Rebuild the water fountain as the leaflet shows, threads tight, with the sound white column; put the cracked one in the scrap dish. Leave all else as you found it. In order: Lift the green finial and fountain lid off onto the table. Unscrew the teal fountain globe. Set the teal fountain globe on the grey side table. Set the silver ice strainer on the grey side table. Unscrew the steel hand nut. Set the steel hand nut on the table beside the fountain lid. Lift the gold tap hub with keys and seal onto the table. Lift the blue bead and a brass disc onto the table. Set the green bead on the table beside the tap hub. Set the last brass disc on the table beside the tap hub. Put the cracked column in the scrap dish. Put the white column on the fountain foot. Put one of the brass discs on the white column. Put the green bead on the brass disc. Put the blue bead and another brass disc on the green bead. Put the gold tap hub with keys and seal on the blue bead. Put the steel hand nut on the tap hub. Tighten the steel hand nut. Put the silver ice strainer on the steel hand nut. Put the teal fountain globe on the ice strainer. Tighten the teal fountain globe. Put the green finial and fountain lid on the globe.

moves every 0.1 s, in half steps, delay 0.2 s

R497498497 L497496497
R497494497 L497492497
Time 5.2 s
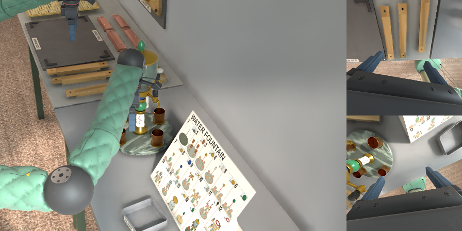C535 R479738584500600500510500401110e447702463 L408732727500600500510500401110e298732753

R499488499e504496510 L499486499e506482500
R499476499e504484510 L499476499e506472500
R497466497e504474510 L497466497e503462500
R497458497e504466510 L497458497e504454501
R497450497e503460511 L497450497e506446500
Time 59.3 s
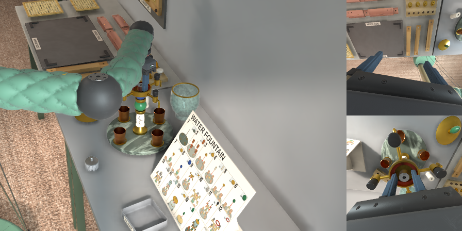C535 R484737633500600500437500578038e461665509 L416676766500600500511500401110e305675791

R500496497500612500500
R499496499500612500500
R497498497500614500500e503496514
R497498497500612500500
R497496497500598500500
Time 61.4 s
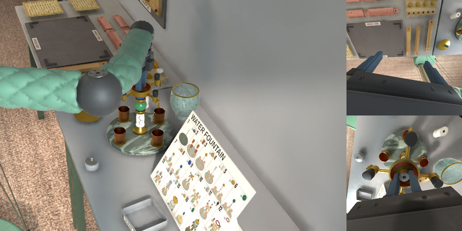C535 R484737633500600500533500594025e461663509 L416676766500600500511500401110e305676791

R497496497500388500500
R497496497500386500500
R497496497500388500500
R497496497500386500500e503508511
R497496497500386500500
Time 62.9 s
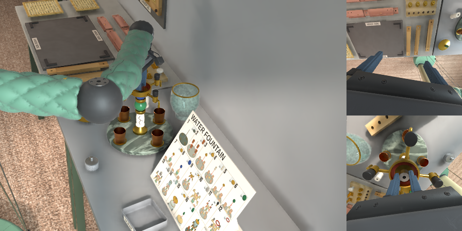C535 R484736633500600500465500406025e461668508 L416676766500600500511500401110e305676791

R497496497500386500500
R497496497500392500500
R497496497500398500500
R497496497500414500513e503500514
R497496497500448500500
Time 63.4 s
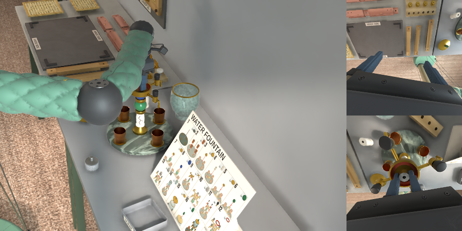C535 R484736633500600500562500422025e461669508 L416676766500600500511500401110e305676791

R497496497500482500500
hold
R500498497500508500500
R499498499500546500500
R497496497500588500500
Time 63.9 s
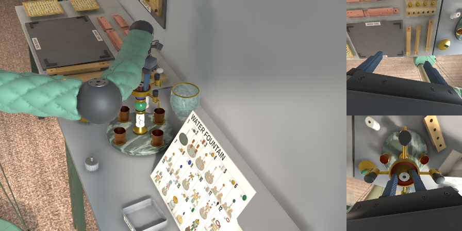C535 R484736633500600500584500445038e461668508 L416676766500600500511500401110e305676791

R497496497500610500500
R497496497500612500500
R499498499500614500500
R499498499500614500500e503498514
R497496497500612500500
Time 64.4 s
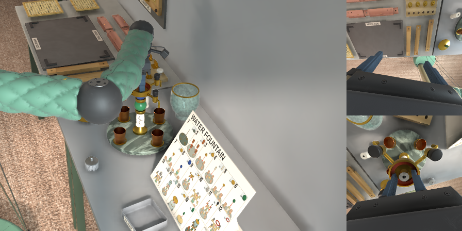C535 R484736633500600500525500403038e461668508 L416676766500600500511500401110e305676791

R497496497500612500500
R497498497500614500500
R499496499500612500500
R499496499501612499500e503500514
R497498497501614499500
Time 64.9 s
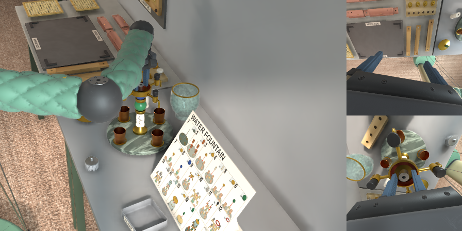C535 R484736633500600500422499438038e461667509 L416676766500600500511500401110e305676791

R497496497500612500500
R497498497500614500500e503500514
R499496499500614500500
R499496499500612500500
R499498499500612500500e503500514
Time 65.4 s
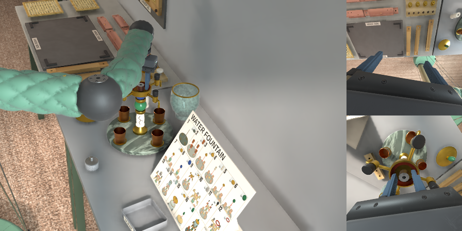C535 R484736633500600500407500537038e461666509 L416676766500600500511500401110e305676791

R499498496500612500500
R499496496500614500500
R497496497500610500500e503496517
R499496499500612500500
R499496499500614500500
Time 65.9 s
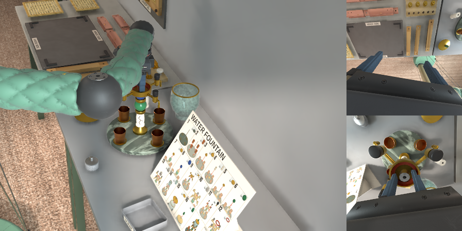C535 R484736633500600500484500599038e461665509 L416676766500600500511500401110e305675791

R497498497500614500500
R497498497500608500500
R497498497500598500500e503496517
R497498497500580500462
R499496499500548500500
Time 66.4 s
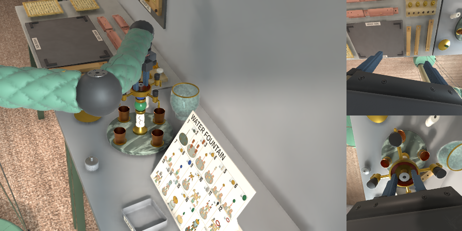C535 R484736633500600500576500564038e461663509 L416676766500600500511500401110e305676791

R499496499500524500500
R499496499500508500500
R497496497
hold
hold
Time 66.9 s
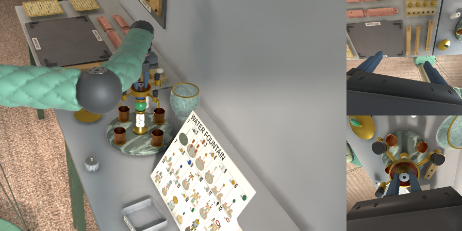C535 R484736633500600500593500537025e461661509 L416676766500600500511500401110e305676791

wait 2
R497496497500454500500
R497496497500408500500
R497496497500390500500
R497496497500386500500e503508511
R497496497501388499500
R497496497501386499500
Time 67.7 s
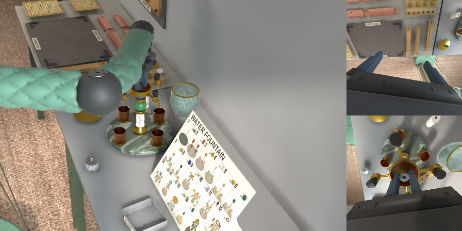C535 R484736633500600500568500573025e461663509 L416676766500600500511500401110e305676791

R497496497500388500500
R497496497500388500500
R497496497500386500500e503508511
R497496497500388500500
R497496497500386500500
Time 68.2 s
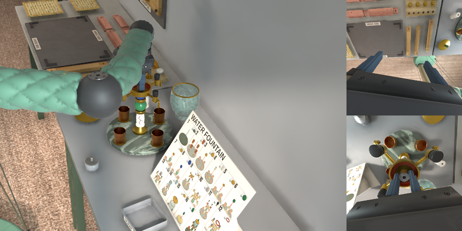C535 R484736633500600500462500592025e461665509 L416676766500600500511500401110e305676791

R497496497500386500500
R497496497500388500500
R497496497500386500500e503508511
R497496497500386500500
R497496497500386500500
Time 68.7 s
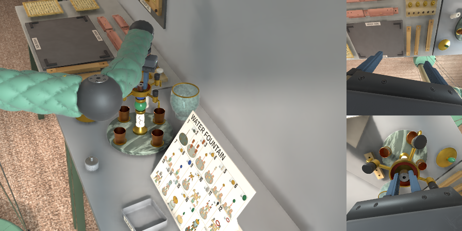C535 R484736633500600500403500524025e461666509 L416676766500600500511500401110e305676791

R497496497500388500500
R497496497500388500500
R497496497500388500500e503504514
R497496497500386500500
R497496497500388500500
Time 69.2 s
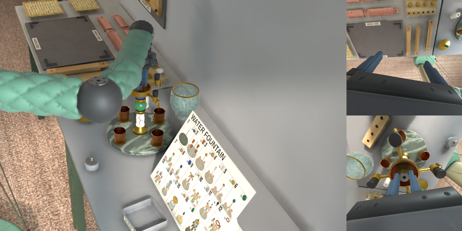C535 R484736633500600500430500428025e461668508 L416676766500600500511500401110e305676791

R497496497500388500500
R497496497500386500500
R497496497500390500500e503506511
R497496497500398500500
R497496497500414500513
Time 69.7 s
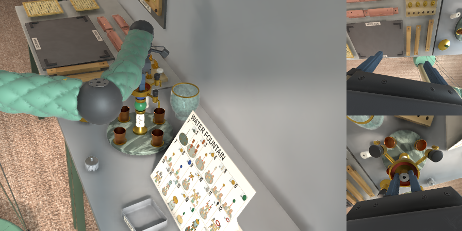C535 R484736633500600500537500407025e461669508 L416676766500600500511500401110e305676791

R497496497500450500500
R497496497500482500500
hold
R497496497500508500500
R499498499500548500500
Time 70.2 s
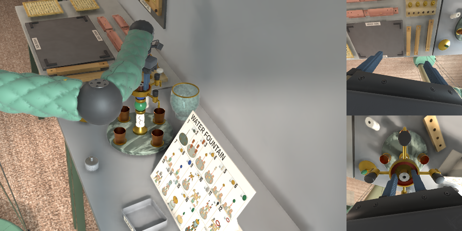C535 R484736633500600500584500446038e461669508 L416676766500600500511500401110e305676791

R499498499500590500500
R499498499500608500500e503500514
R497496497500610500500
R497496497500614500500
R497496497500612500500
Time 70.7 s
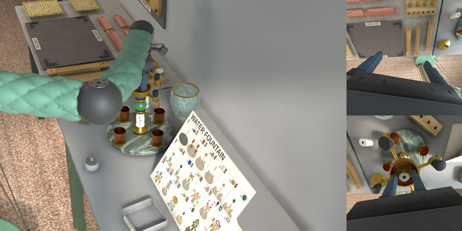C535 R484736633500600500545500410038e461669508 L416676766500600500511500401110e305675791

R499496496500612500500e503500514
R499498499500614500500
R499498499500612500500
R497498497500614500500e501498510
R497496497501614499500
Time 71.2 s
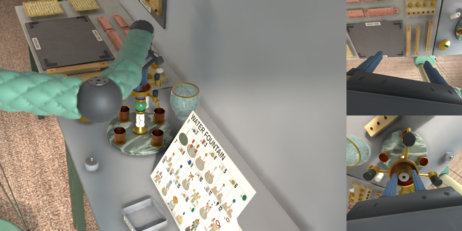C535 R484736633500600500445500417038e461667509 L416676766500600500511500401110e305675791

R499496499501612499500
R499496499500610500500
R497496497500612500500
R497496497500612500500e503496514
R500498497500610500500
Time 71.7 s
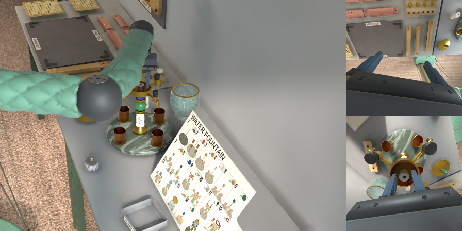C535 R484736633500600500400500496038e461666509 L416676766500600500511500401110e305676791

R499498499500612500500
R497498497500614500500
R497496497500612500500
R497496497500612500500e503494517
R497496497500612500500
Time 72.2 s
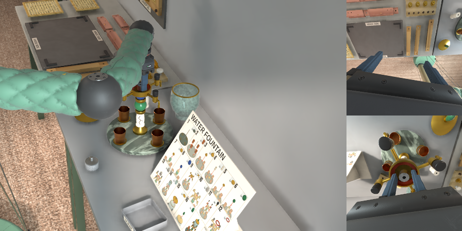C535 R484736633500600500455500589038e461665509 L416676766500600500511500401110e305676791

R499496499500610500500
R497498497500614500500
R497498497500612500500
R497498497500598500500e503496517
R499498499500578500462
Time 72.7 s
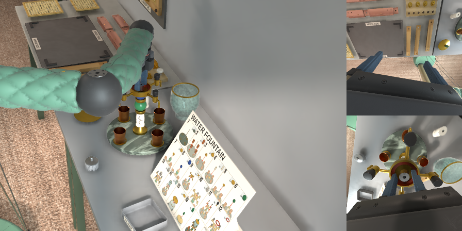C535 R484736633500600500554500584038e461663509 L416676766500600500511500401110e305676791

R499496499500550500500
R500496497500524500500
hold
hold
hold
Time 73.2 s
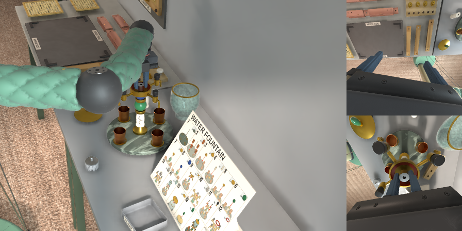C535 R484736633500600500593500538025e461661510 L416676766500600500511500401110e305676791

hold
R499496496500454500500
R499496496500408500500
R499494496500388500500
R499494496500386500500e503508511
R499496496500384500500
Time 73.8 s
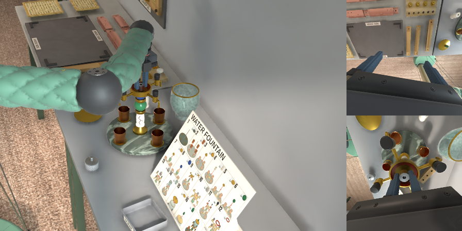C535 R484736633500600500576500565025e461662509 L416676766500600500511500401110e305676791

R497496497500384500500
R497496497500388500500
R497496497500386500500
R499496499500386500500e503508511
R499496499500388500500
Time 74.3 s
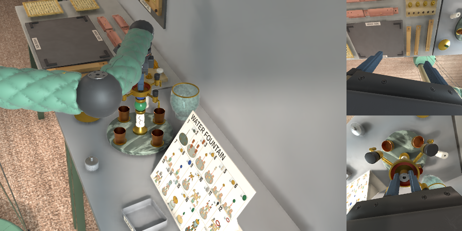C535 R484736633500600500482500598025e461664509 L416676766500600500511500401110e305676791

R499496499500388500500
R499496499500386500500
R497496497500388500500
R497496497500388500500e503506511
R497494497500388500500
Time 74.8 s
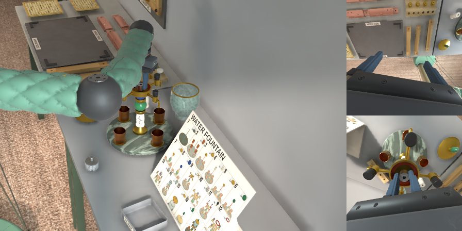C535 R484736633500600500410500544025e461666509 L416676766500600500511500401110e305676791

R497494497500388500500
R497494497500386500500
R496494499500386500500
R496496499500388500500e503504514
R496496499500386500500
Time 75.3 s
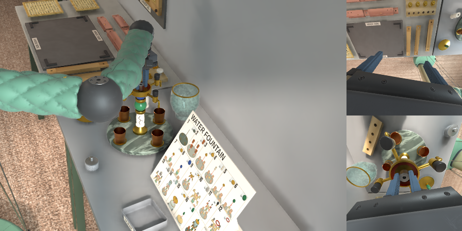C535 R484736633500600500424500435025e461667508 L416676766500600500511500401110e305676791

R496496499500388500500
R497496497500388500500
R497496497500390500500
R496496496500390500500
R496496496500398500500e503502514
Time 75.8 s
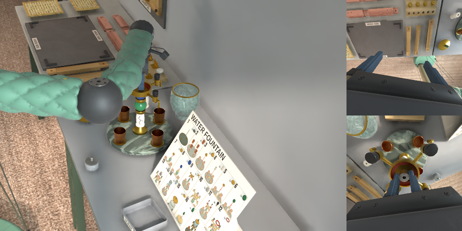C535 R484736633500600500517500401025e461668508 L416676766500600500511500401110e305676791

R496494496500414500500
R496492496500450500500
R496488496
R496488496500498500500
hold
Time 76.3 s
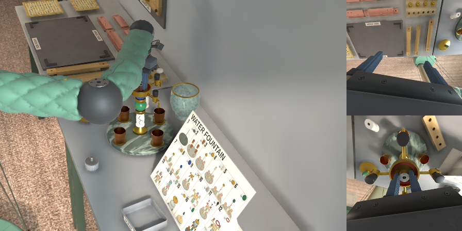C535 R484736633500600500582500443025e461668508 L416676766500600500511500401110e305676791

R496488496500500500500
hold
R496488496500500500513
R496492496
R496494496500510500500
R499498496500548500500
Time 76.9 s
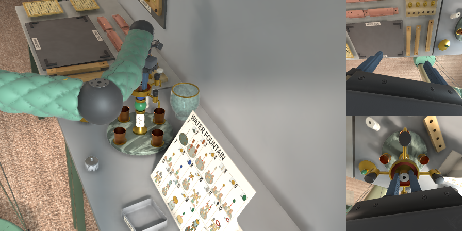C535 R484736633500600500584500446031e461668508 L416676766500600500511500401110e305676791

R501502499500588500500
R500500500500610500500
R499498499500612500500
R497496497500614500500e503498514
R497496497500614500500
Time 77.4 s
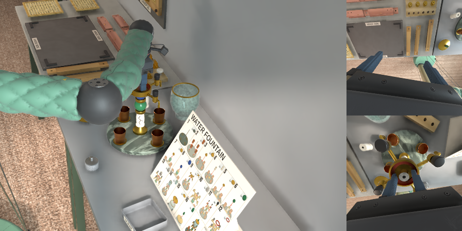C535 R484736633500600500544500410038e461669508 L416676766500600500511500401110e305676791

R497496497500612500500
R497498497500612500500
R499498499500612500500e503500514
R499498499500612500500
R499496499501612499500
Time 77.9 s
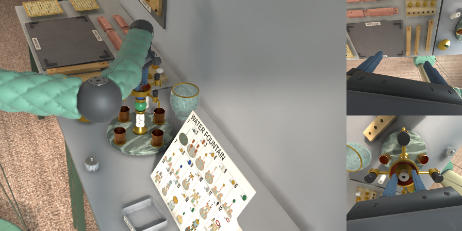C535 R484736633500600499445500417038e461668509 L416676766500600500511500401110e305676791

R497496497501612499500e501500507
R497496497500612500500
R497496497500612500500
R499498499500604500500
R500498497500592500462e503500514
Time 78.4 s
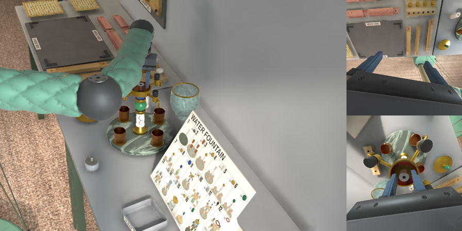C535 R484736633500600500401500517038e461666509 L416676766500600500511500401110e305676791

R499498499500560500500
R497496497501530499500
hold
R497496497500494500500
R497496497500452500500
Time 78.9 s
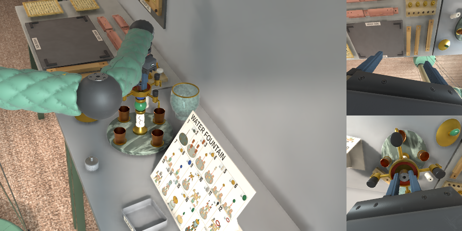C535 R484736633500600500427500569025e461665509 L416676766500600500511500401110e305676791

R497496497500412500500
R497496497500392500500
R497496497500388500500e503510511
R497496497500388500500
R497496497500386500500
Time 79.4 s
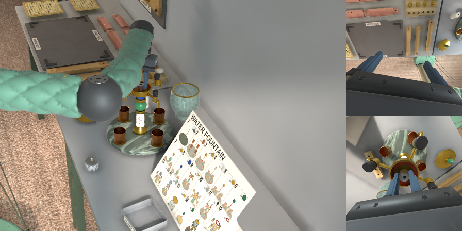C535 R484736633500600500401500511025e461666509 L416676766500600500511500401110e305676791

R497496497500386500500e503510511
R497496497500388500500
R497496497500388500500
R497496497500386500500e503510511
R497496497500390500500
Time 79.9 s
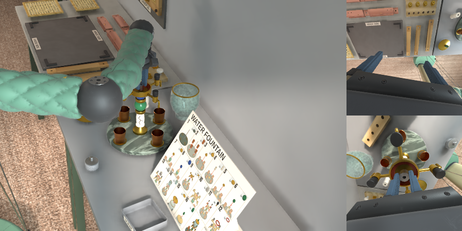C535 R484736633500600500441500419025e461667509 L416676766500600500511500401110e305676791

R497496497500388500500
R497496497500386500500
R497496497500388500500e503506514
R497496497500388500500
R497496497500402500500
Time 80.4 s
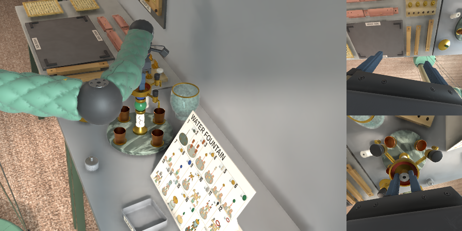C535 R484736633500600500540500408025e461669508 L416676766500600500511500401110e305675791

R497492497500438500500
R497490497
R497490497500496500500
hold
hold
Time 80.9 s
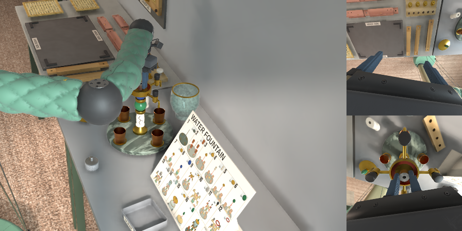C535 R484735633500600500584500445025e461669508 L416676766500600500511500401110e305676791

hold
R499482499
R499466499
R493444498
R482434495500504500500e500466511
R453440492500512500500
